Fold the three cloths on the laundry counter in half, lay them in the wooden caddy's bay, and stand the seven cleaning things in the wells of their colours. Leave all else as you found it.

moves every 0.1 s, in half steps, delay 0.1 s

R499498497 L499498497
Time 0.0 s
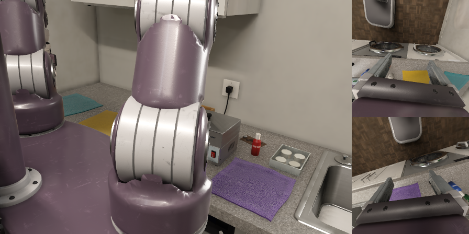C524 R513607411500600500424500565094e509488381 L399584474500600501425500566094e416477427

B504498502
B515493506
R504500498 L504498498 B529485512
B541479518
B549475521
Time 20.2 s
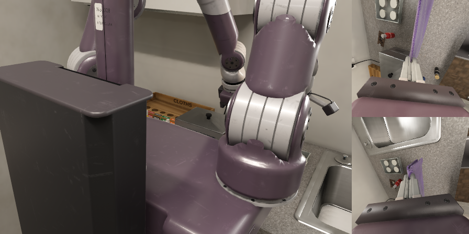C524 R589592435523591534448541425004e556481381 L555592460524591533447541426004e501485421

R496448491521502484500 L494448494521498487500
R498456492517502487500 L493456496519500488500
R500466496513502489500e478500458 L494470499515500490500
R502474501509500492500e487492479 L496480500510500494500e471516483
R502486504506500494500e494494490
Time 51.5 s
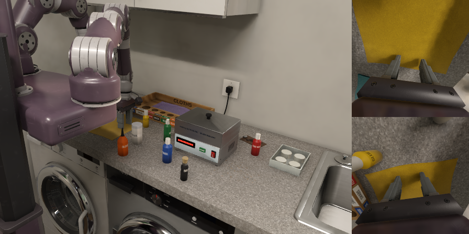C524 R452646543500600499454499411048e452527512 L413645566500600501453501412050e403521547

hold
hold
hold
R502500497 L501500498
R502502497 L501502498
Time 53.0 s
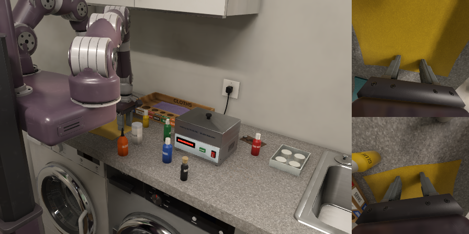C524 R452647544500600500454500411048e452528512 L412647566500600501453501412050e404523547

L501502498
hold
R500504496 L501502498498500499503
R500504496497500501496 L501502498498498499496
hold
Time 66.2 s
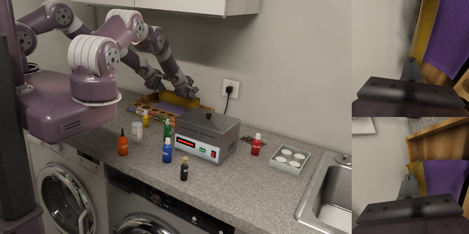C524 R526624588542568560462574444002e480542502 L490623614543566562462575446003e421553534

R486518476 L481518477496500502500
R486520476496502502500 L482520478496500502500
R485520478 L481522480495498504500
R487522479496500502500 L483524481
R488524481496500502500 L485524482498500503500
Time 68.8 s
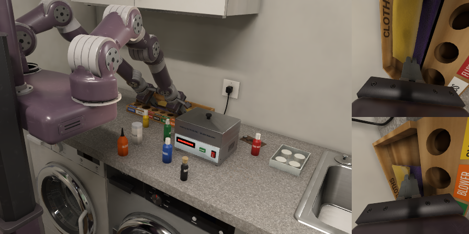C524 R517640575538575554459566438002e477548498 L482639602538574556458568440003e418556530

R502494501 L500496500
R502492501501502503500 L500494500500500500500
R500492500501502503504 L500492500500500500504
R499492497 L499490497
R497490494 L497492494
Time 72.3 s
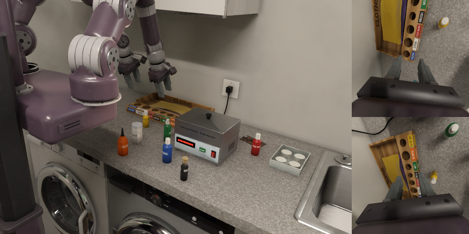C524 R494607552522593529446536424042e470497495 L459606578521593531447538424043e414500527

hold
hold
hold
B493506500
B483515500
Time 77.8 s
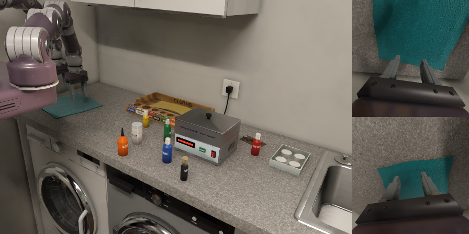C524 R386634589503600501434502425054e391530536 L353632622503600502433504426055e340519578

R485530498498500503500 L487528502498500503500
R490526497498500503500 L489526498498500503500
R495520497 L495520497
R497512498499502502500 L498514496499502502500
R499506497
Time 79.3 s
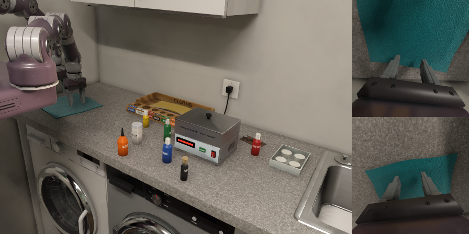C524 R384640590500600499433500426054e390538537 L351638622501600501432501426055e340525581

R500524496 L491522495
R501530494502498501500 L489530496
R502526497 L490528497500498500500
R503516495 L493516496
hold
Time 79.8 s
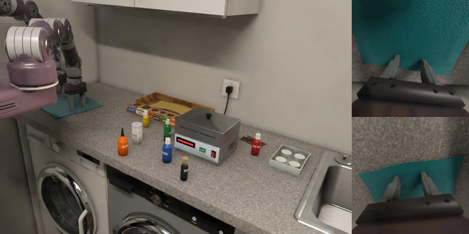C524 R384646589500600500434500425054e391543537 L348645622501600500433501426055e339530582

hold
hold
R499498497 L502498497
R499500497 L501500498
R501504498 L501502498
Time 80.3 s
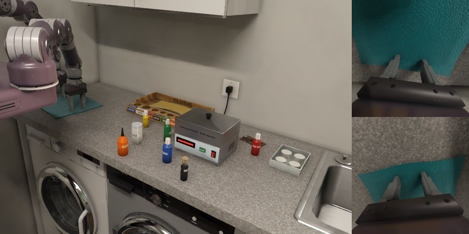C524 R384646589500600500434500425054e391543537 L348645622501600500433501426055e339530582

R502506497 L499504497
R502504497 L502504497
R500504496 L502504497
L501504498
L499506497
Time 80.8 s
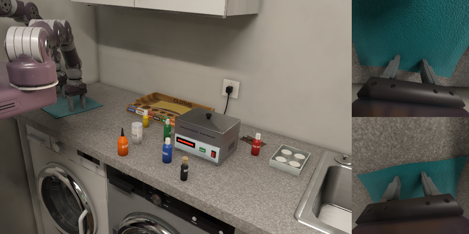C524 R384647589500600500434500425054e391544537 L348646622501600501433501426055e339531582

hold
hold
R500506496499500502490 L501504498499500502490
R500504496499500502490 L501504498499500502490
R502504497498500499490 L501504498500500500490
R500504496498500499504 L500504496500500500504
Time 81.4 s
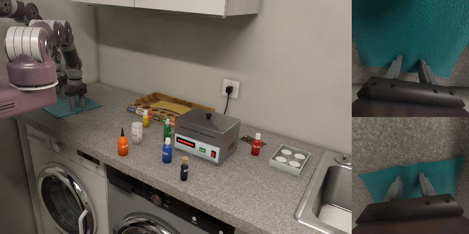C524 R384647589500600500434500425039e391544537 L348646622500600500433500426045e339532582

R500504496
hold
R502504497500500500492 L499504497500500500492
hold
L500502496500500500490
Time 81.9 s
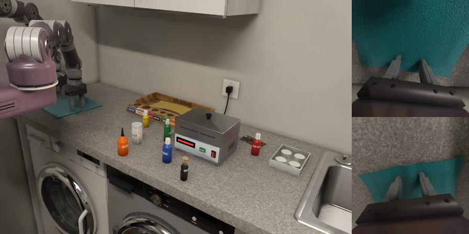C524 R384647589500600500434500425040e391544537 L348646622500600501433501426041e339532582

R500504496499500502503 L500504496
L500504496500500500510
R500504496500500500500
hold
hold
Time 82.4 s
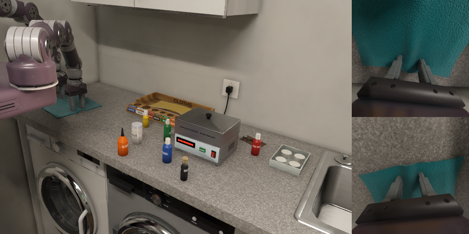C524 R384647589500600500434500425043e391544537 L348646622500600501433501426043e339531582

R500506496500500500490 L499504497500500500491
R500504496500500500490
R500504496499500502504
L500504496499500502503
hold
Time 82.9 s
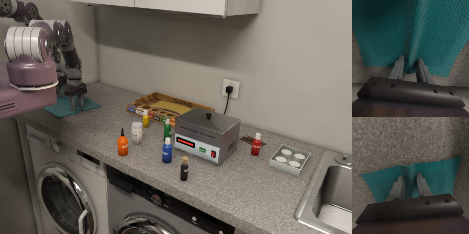C524 R384647589500600500434500425037e391544537 L348646622500600501433501426037e339531582

L500504496500500500500
R502506497500500500492 L500504496500500500492
R502504497
L499504497500500500503
R501504494500500500503
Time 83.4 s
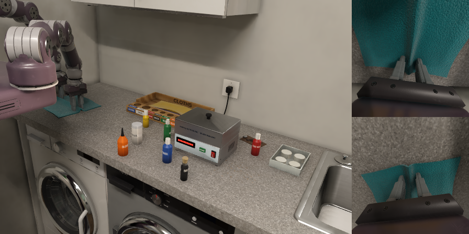C524 R384647589500600500434500425030e391544537 L348646622500600501433501426030e339531582

R501504494500500500496 L500504496500500500492
hold
R500506496 L500504496500500500491
hold
R500504496498500499493 L499506497499500502497
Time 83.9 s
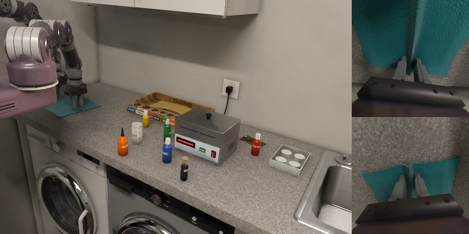C524 R384647589500600500434500425026e391544537 L348646622500600501433501426024e339531582

hold
L499504497
hold
R500504496500500500495 L499504497500500500493
hold
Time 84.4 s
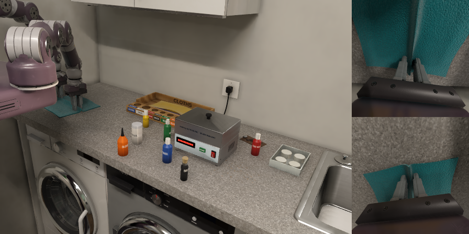C524 R384647589500600500434500425014e391545537 L348646622500600501433500426015e339532582

hold
hold
R500506496499500502495 L500504496500500500495
hold
R500504496
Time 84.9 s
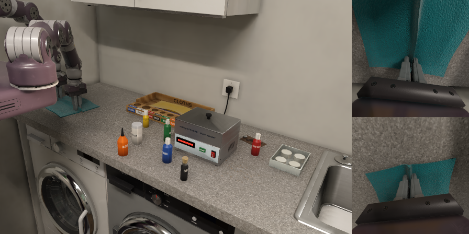C524 R384647589500600500434499425009e391545537 L348646622500600501433501426010e339531582

hold
R500504496500500500497 L500504496500500500497
hold
L499504495
hold
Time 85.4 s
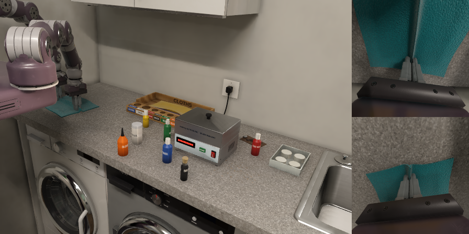C524 R384647589500600500434500425006e391544537 L348646622500600501433501426006e339531582

hold
R500506496500500500490 L499506495499500502490
hold
R500504496 L499504495
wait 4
R500498496 L500498496
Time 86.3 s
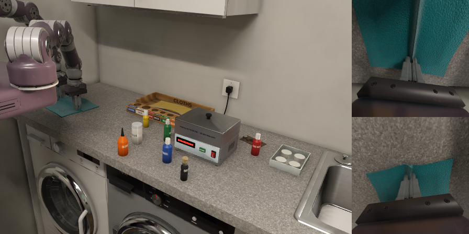C524 R384647589500600500434500425004e391544537 L348646622500600501433501426005e339531582

R500490496 L500492496
R502480497 L499480497
R502470497 L499468497
R500460496 L500460496500498500500
R499456495 L500456496
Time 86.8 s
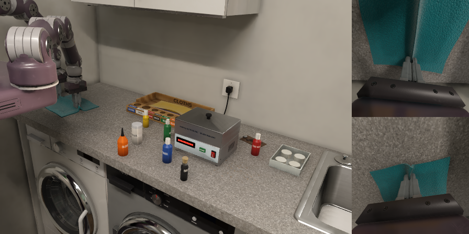C524 R384642589500600500434500425004e391539537 L348641622500600501433500426005e339526581

R499456497498498499500 L500454496
R501456498 L499456497
R501456498 L501458498498498499500
R500458496 L501456498
R500458496 L499456497
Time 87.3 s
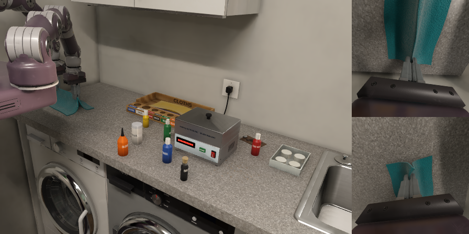C524 R384630589500600499434499425004e391530536 L348629622500600500434500425005e338518579

R499458497500498500500 L499458497
R500460496 L502458497500498500500
R502460497 L502458497
R502458497 L502460497501498498500
R504458498501498498500 L504460498504498498500
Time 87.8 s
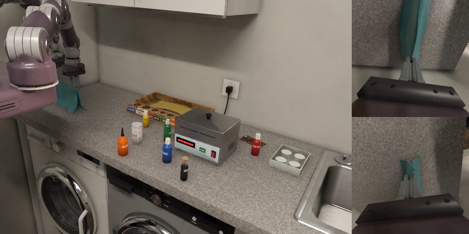C524 R384620589500600499435500424004e391522534 L348619621501600500434501425005e337510575

R507458495505498496500 L509458496505498496500
R515458490507498495500 L515456490506498494500
R523456488507498495500 L521454487507498495500
R529454486506498494500 L525454484507498495500
R532456484506498494500 L531458483506498494500
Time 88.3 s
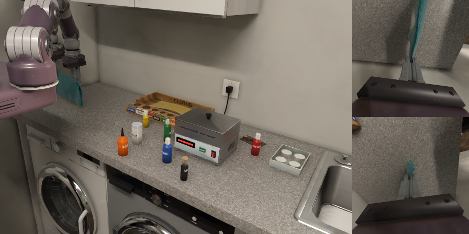C524 R389609588504600505436506423004e392510530 L353608620505600506436507424005e338500569

R535458483507498492500 L533460482506498494500
R539462483507500492500 L536462481507498495500
R542466483507500492500 L537464480508498493500
R540472482506498494500 L538470478507498492500
R540476482506498494500 L539476481507498492500
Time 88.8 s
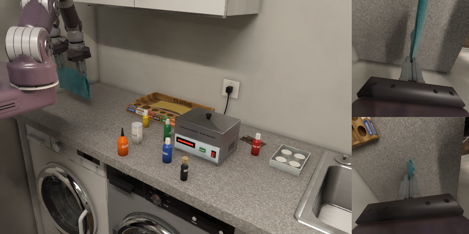C524 R398600584509599510438514423004e396499524 L362599615510599512437515424005e340493561

R541482484508498493500 L538484482508498493500
R541486484508498493500 L538488482508498493500
R542488483509498492500 L540488482508498493500
R544488484509498492500 L541488480508498493500
R547490483509498492500 L543488481508498493500
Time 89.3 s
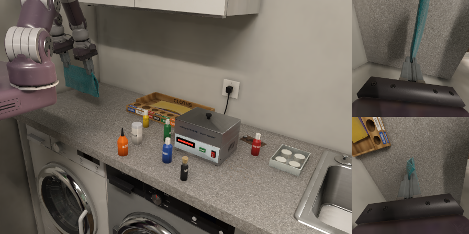C524 R409597580514597518440523423004e400493519 L372596611514597519440524424005e343490556

R549490482508498493500 L545488482508498493500
R551490483508498493500 L548488481508498493500
R553490484509498492500 L550490481509498492500
R556492484509498492500 L550492481509498492500
R557490482509498492500 L550492481508498493500
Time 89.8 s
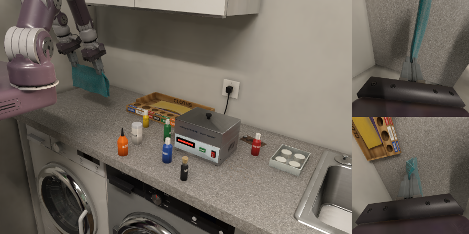C524 R422595576519595525443532424004e406489515 L384594607520595526443532425005e348488551

R558490483508498493500 L553492480508496493500
R561494482507498492500 L556492479510496494500
R563494483508498491500 L558494480511498493500
R564494481509498492500 L558494480508498493500
R558492483508498493500 L552494482508498493500
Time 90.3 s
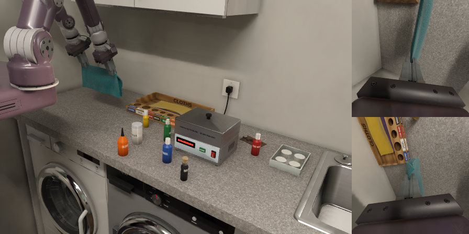C524 R437594572523592533447540425004e413487511 L399592601524591533446541426005e354489547

R551494483506498494500 L546496485507498495500
R539496488504500493500 L535498488507498495500
R529496494503500495500 L523498492
R516496496502500497500 L509496496
L500498500
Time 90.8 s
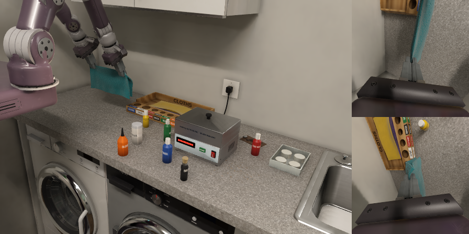C524 R446593570525590536449544426004e417487508 L408592598527589537449545427005e356491543

hold
hold
hold
hold
hold
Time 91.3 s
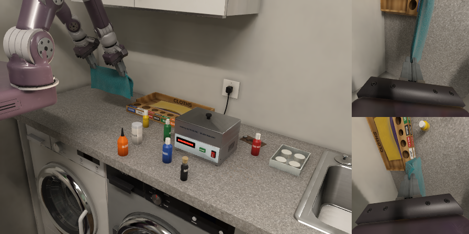C524 R446593570526590536449544426004e417487508 L408592598527589537449545427005e357491543

hold
hold
hold
hold
hold
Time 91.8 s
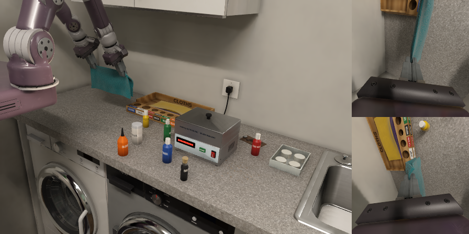C524 R446593570526590536449544426004e417487508 L408592598527589537449545427005e357491543

B500493500
B501480500
B501465500
B501452500
B501443500
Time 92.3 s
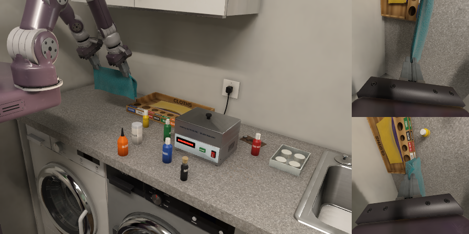C524 R456593564526590536449544426004e428487501 L418592592527589536449545427005e367491536

B502439501
L496498500 B502440501
B502444500
B501455500
B501468500
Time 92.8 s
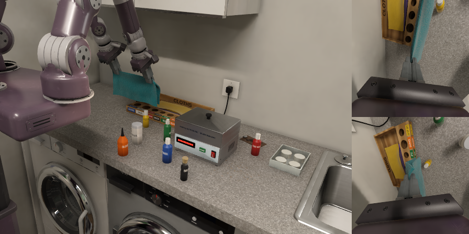C524 R482594546525590536449544426004e452487485 L444592575526589537449545427005e392491520

B500482500
B504491500
B512490500
B520485500
B521484500
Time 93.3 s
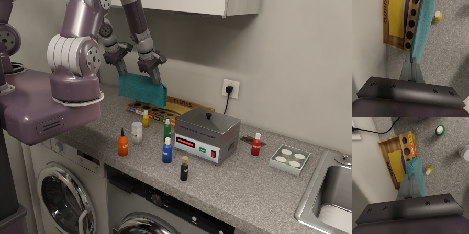C524 R488593546526589536450545426004e461487484 L450592574527589537449546427005e401491519

B513490500
hold
R486490492
hold
hold
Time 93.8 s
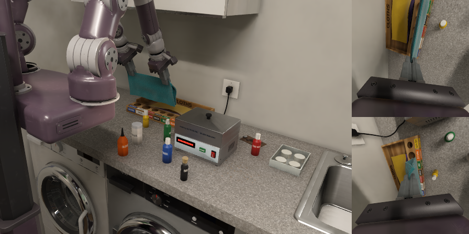C524 R493593547526590536450545426004e465486485 L455592575527589537449546427005e404491520

hold
hold
hold
hold
hold
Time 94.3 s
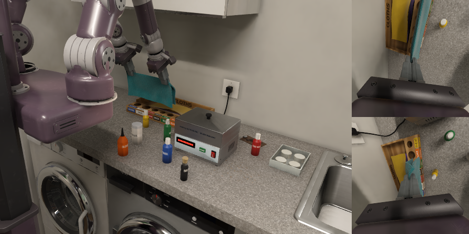C524 R494594547525590536449544426004e465487486 L456592576526589537449545427005e405491521

hold
R498498499 L498498499500500500500
hold
hold
hold
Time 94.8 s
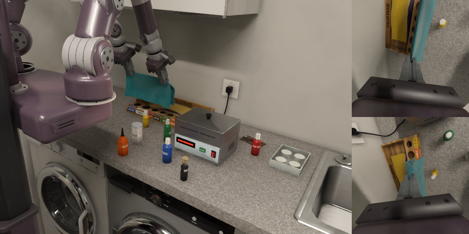C524 R494594547526590536449544426004e465487486 L456592576527589536449545427005e405491521

hold
hold
hold
hold
hold
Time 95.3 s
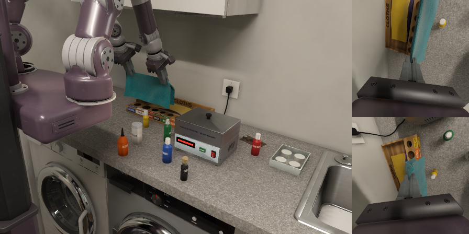C524 R494593547526590536449544426004e465487486 L456592576527589536449545427005e405491521

hold
R499498497
hold
hold
hold
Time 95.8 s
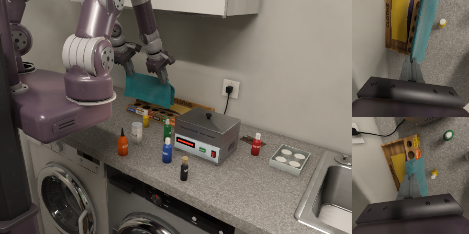C524 R494594547526590536449544426004e465487486 L456592576526589536449545427005e405491521

hold
hold
hold
hold
hold
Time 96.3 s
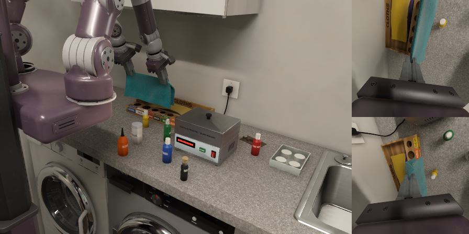C524 R494594547526590536449544426004e465487486 L456592576526589536449545427005e405491521

hold
hold
hold
hold
hold
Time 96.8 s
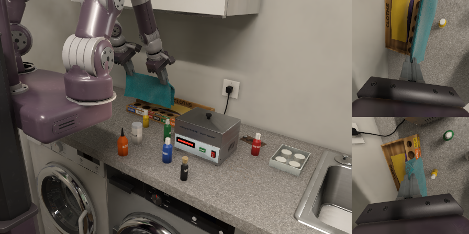C524 R494594547526590536449544426004e465487486 L456592576526589536449545427005e405491521

hold
hold
hold
hold
hold
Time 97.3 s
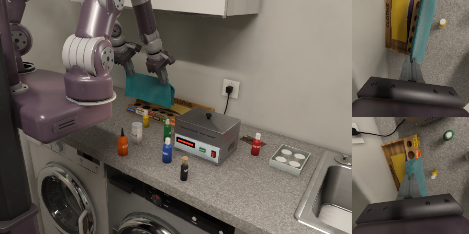C524 R494594547526590536449544426004e465487486 L456592576526589536449545427005e405491521

hold
hold
R503498502 L501500503503500499500
R508500507504500498500 L507500508504500498500
R514502515505500496500 L513502514505500496500
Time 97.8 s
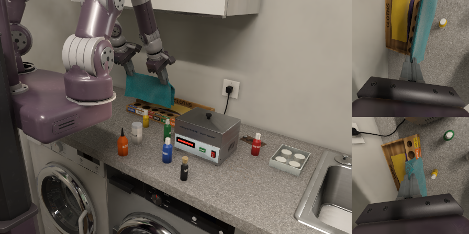C524 R495594548526589537450545426004e465488486 L457593577527589537449546428005e405492521

R519502520505500496500 L517502519506498497500
R521502524507500495500 L521504524507498495500
R523504527508500493500 L523506527507500495500
R525504528508500493500 L523506527508500493500
R525504528508500493500 L523506527510500494500
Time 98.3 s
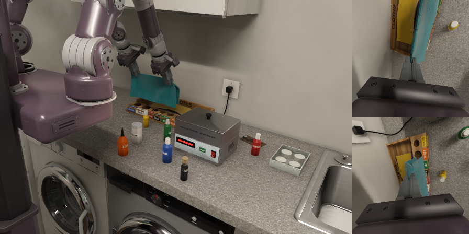C524 R500596555529586541451550429004e467493488 L462594583530586541451551429005e408497524

R525506528508500493500 L523506527510500494500
R525506528508500493500 L523506527508500493500
R523506527510500494500 L523508527508500493500
R523508527510500494500 L523508529509500496500
R523508527507500495500 L523510527509500496500
